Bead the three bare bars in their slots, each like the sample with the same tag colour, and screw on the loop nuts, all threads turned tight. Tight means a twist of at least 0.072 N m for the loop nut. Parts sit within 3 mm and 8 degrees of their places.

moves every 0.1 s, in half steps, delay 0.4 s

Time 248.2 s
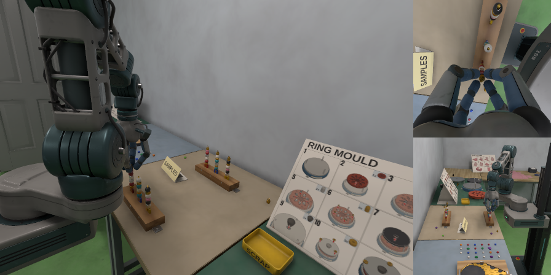C518 R447576402500600500403500476018t500481657i518500658m500518658r481500658e450472341

R498500500500430500500
R500500500500474500500
hold
hold
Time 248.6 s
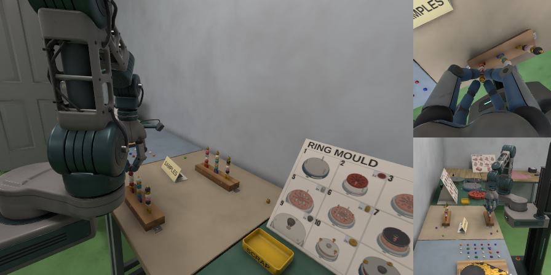C518 R447576401500600500457500410018t500481657i518500658m500518658r481500658e451472341

Rt500504501i495500500m500495500r506500500
hold
R500500500500502500500t500505500i494500500m500495500e492500498
Rt500506500i497500500m500499500r506500500e490500498
R500498500502504500500t500506499i499500499r501500499
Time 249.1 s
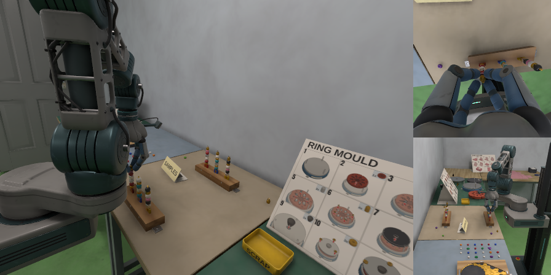C518 R447576401500600500477500403018t500481657i518500658m500518658r481500658e451472341

R500500500500514500500t500503498i494500497m500495497r505500497
R500500498500554500500t500505496i488500494m500488494r510500494
R500500498500594500500t500508495i484500492m500483492r515500492
R500500500500614500500t500509495m500484492
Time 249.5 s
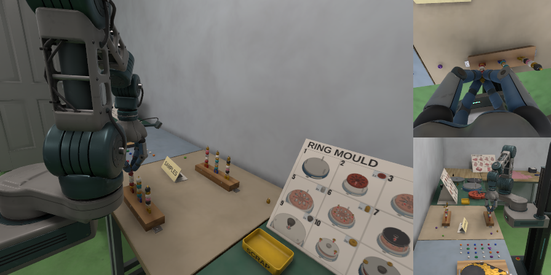C518 R447576401500600500476500403010t500486658i515500659m500515658r486500658e450472341

R500498500500620500500m500486492
R500498500500620500500
R500498500500620500500
R500498500500620500500
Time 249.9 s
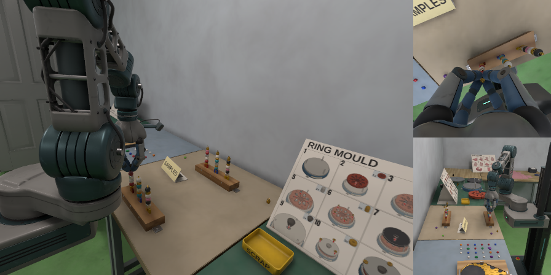C518 R447577401500600500442500419008t500487657i514500658m500514658r487500658e450472341

R498498500500620500500
R498498500500620500500e486502499
R500498500500620500500
R498498500500620500500
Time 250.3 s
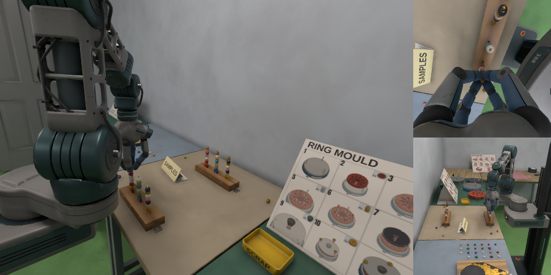C518 R447577401500600500400500504007t500487657i514500658m500514657r487500658e449472341

R500498502502620502500
R500498500502620500500
R498498500500620500500e502500500
R500498502500618502500
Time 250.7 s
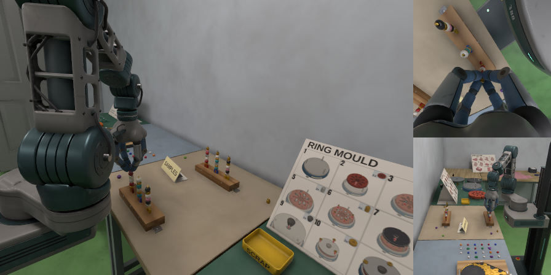C518 R447577401501600500440501580007t500487657i513500658m500514657r487500658e446473341

R500498502502618502500
R500498500502620500500e504498500
R500498502500620500500
R500498502500620500500
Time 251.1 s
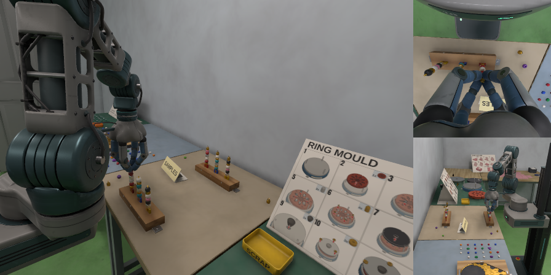C518 R447577401500600500524500597007t500487657i513500658m500514657r487500658e446473340

R500498500500622500500e502500500
R500498502500620500500
R500498502500620500500
R500498500502620500500
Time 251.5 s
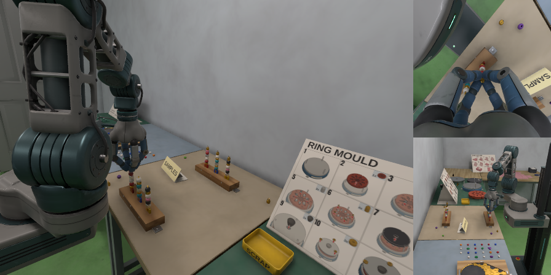C518 R447577401500600500585500553007t500487657i513500658m500513657r487500658e446472341

R500498500502620500500
R500498500500620500500
R500498500500612500500
R500498500500570500500
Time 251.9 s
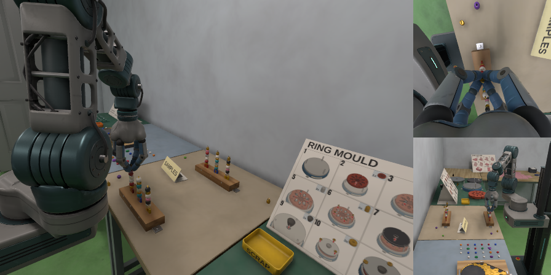C518 R447577401500600499595500468008t500487657i513500658m500514657r487500658e446473341

R500498500500526500500
hold
hold
Rm500486494r515501492
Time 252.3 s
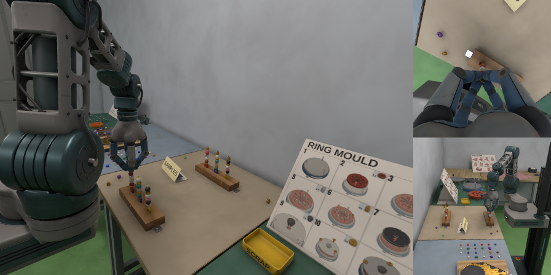C518 R447577401500600500537500407008t500487657i513500658m500514657r487500658e444473340

hold
R500496500
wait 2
Rt500506497i489500494m500489494r511500494
R500496500500498500500t500502499i496500498m500496498r504500498
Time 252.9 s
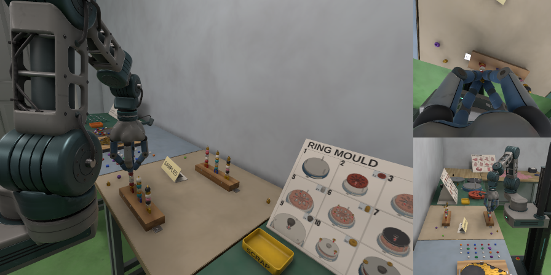C518 R447577401500600500526500403008t500487657i513500658m500514658r487500658e444473340

R500498500502494500500t500499500i501500500m500501500r499500500
R500498500502482500500t500497500i503500500m500503500r497500500
R500498500500444500500t500495500i505500500m500505500r495500500
R500500500498404498500
R500502500498386498500t500498500
R500500498500382500500
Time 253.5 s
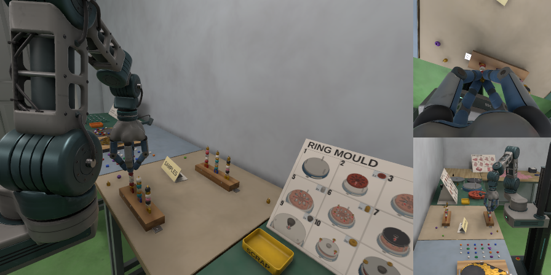C518 R447576401500600501532501405011t500485657i515500658m500516659r485500658e444473340

R500500498500380500500m500500499
R500500500500380500500i500500499
R500500500498380500500
R500500500498380500500t500499500
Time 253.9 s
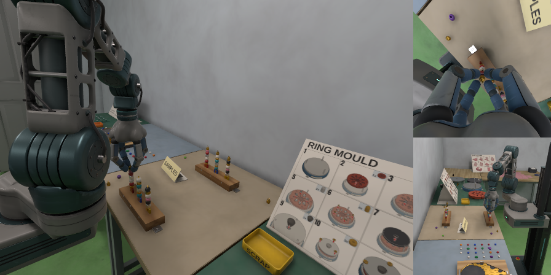C518 R447576401501600500583500445019t500482657i519500658m500519658r481500658e446472340

R500500500500380500500
R500500500500382498500
R500500500500382498500
R500500500498380500500
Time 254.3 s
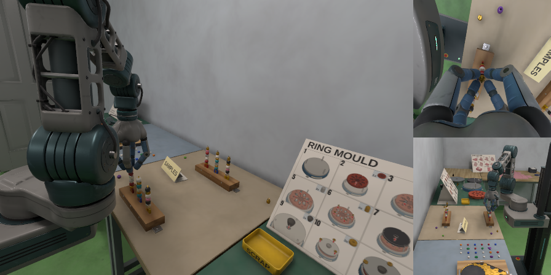C518 R447576401500600500595500530018t500482657i519500657m500519658r481500658e448472340

R500500502498380500500
R500500500500380498500e494500502
R500500500500380498500
R498500498500382500500
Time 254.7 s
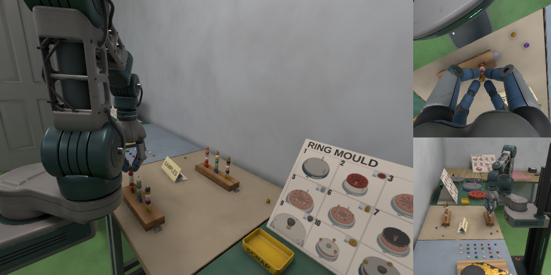C518 R447576401500600501538499593019t500481657i519500657m500519657r481500658e450472340

R500500502500382500500e498502500
R500500500500380498500
R500500498500380498500
R502500502500380500500e498500502
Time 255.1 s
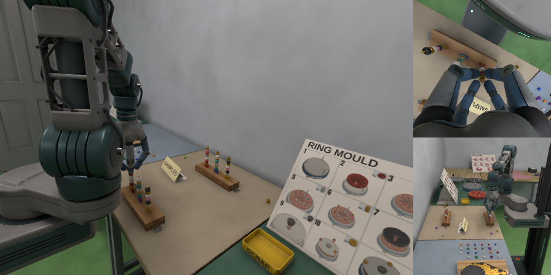C518 R447576401500600500452500588019t500481657i519500657m500519657r481500658e450472341

R500500502498380500500
R498498496500380498500
R500500500500382498500e498500498
R500502500500382500500
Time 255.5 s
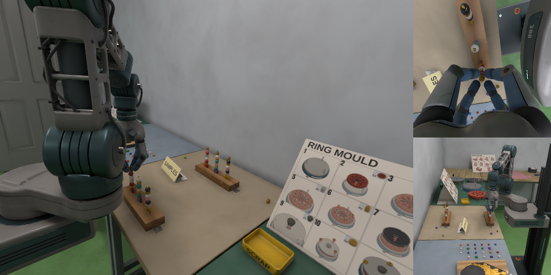C518 R447576401500600501402500519019t500481657i519500657m500519657r481500658e451472341

R498500498500380500500
R502500502500388500500
R502500502500430500500
R500498500500474500500
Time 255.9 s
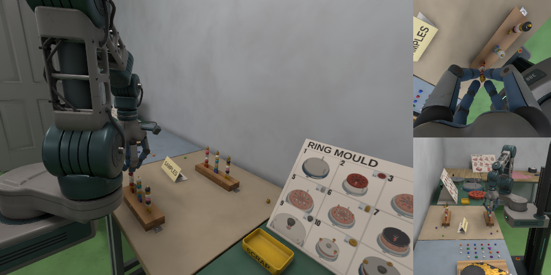C518 R447576401500600500430500428019t500481657i519500657m500519657r481500658e450472341

hold
R500500500
hold
hold
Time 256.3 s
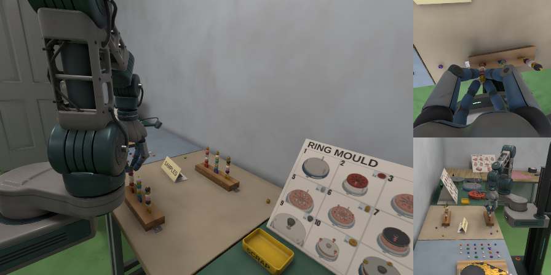C518 R447576401500600500477500403019t500481657i519500657m500519657r481500658e451472341

R500502500
hold
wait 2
Rt500505500i496500500m500495500r506500499
hold
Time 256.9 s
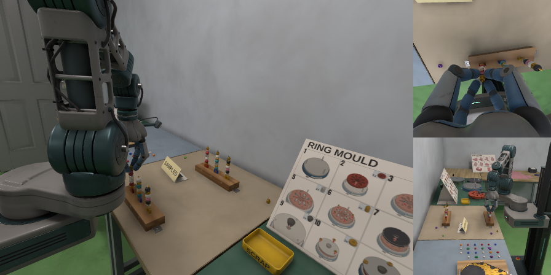C518 R447577401500600500477500403019t500481657i519500657m500519657r481500658e451472341

R500500498500502500500t500505500i496500500m500495500r506500500
Rt500505500i495500500m500495500r505500500
R500500500500504500500t500501500m500499500r499500500
R500500500500514500500t500503498i496500498m500496497r504500497
R500502500500552500500t500506496i492500495m500490494r510500494
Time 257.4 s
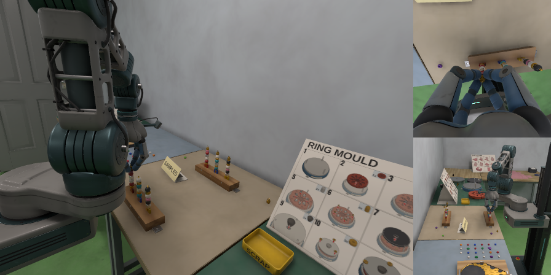C518 R447577401500600500477500403012t500485658i516500657m500516658r485500657e451472341

R500502500500594500500t500507496i491500494m500489494r511500494
R500500500500616500500i490500494r511500494
R500500500500620500500t500508496i489500494m500488494r512500494
R500500500500620500500i488500494m500487493r513500493e488502497
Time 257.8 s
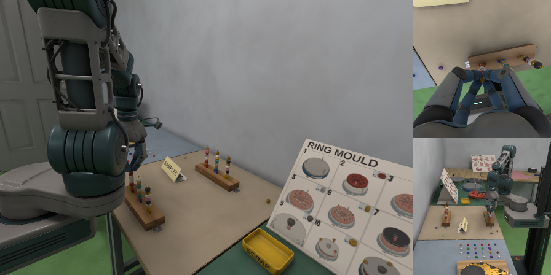C518 R447576401500600500468500405010t500486658i515500658m500514658r486500657e451472341

R500500500500620500500
R498498498500620500500
R500500500500620502500t500508496
R500500500500620500500
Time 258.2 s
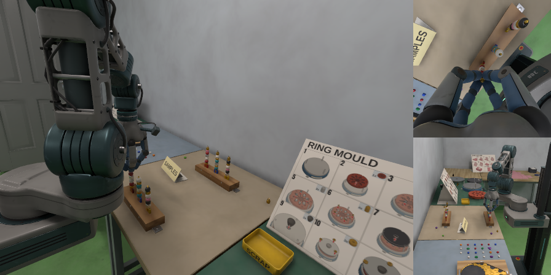C518 R447577401500600500408500460008t500487657i514500657m500514657r487500657e451472341

R498500498500620500500
R498500500502620500500e486502495
R498498500502620502500
R498498500502620502500
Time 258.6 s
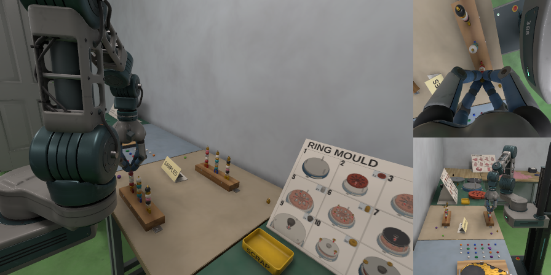C518 R447577401500600500411500546008t500487657i514500657m500513657r487500657e449472341

R500500500500620502500e502498500
R498500500500620500500
R500500500500620500500
R498498500502620500500e504500498
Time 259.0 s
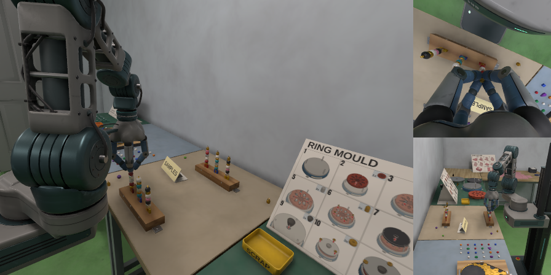C518 R447577401500600500491500600008t500487657i514500657m500513657r487500657e446473340

R498500500502620502500
R500500500500620502500
R498498500500620500500
R500500500500620500500e500500500
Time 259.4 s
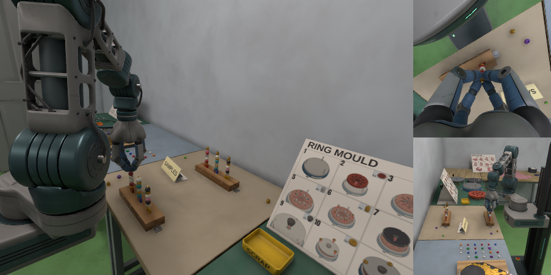C518 R447577401501600500564499577008t500487657i514500657m500514657r487500657e446473340

R500500500502620500500
R500500500502620500500
R500498500502620500500
R500498500500620500500
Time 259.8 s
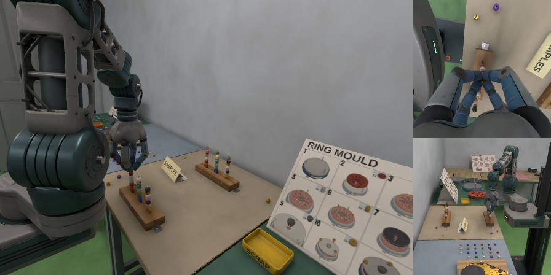C518 R447577401501600500600499500008t500487657i514500657m500514657r487500657e446473340

R500500500500612500500
R500500500500570500500
R500498500502526500500
hold
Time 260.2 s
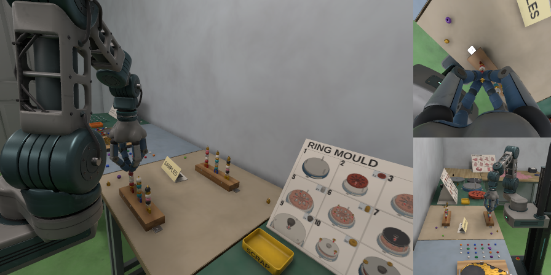C518 R447577401500600500563500422008t500487657i514500657m500514657r487500657e445473340

R500500500500500500500t500505498i492500496m499491496r509500496
Rm499491496
Rt500504498i494500497m499493497r507500497
R500500500500498500500t500502499i498500499m500498499r502500499
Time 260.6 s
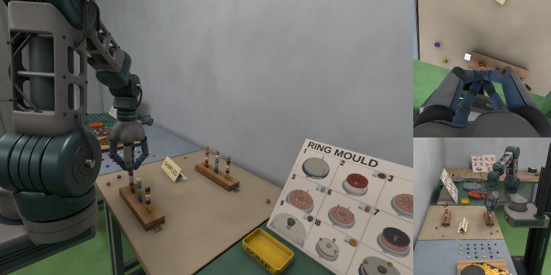C518 R447577401500600500525500403008t500487657i514500657m500514657r487500657e444473340

R500500500500496500500t500499500i501500500m500501500r499500500
R500500500500494500500t500497500i503500500m500503500r497500500
R500502500500484500500m500503499r497500499
R500502500500444500500
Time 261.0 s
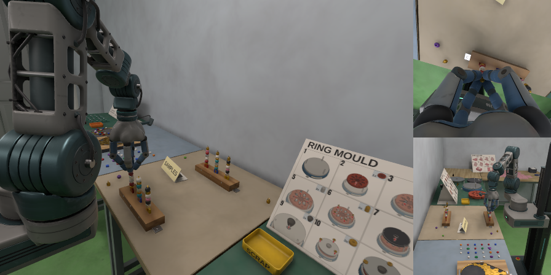C518 R447577401500600500525500403008t500486657i514500657m500514657r487500657e444473340

R500500500500404500500t500498500r498500500
R500500500500384500500i501500500m500501500
R500500500500380500500m500501501r498500501
R500500500498380500500t500499500
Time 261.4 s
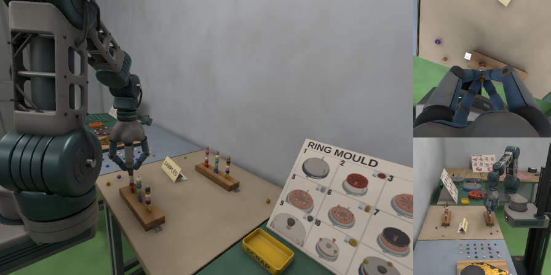C518 R447577401500600500544500410015t500484657i517500657m500517657r484500657e444473340

R500500500498382498500
R500500500500382498500
R500500500500380500500
R500500500498380500500
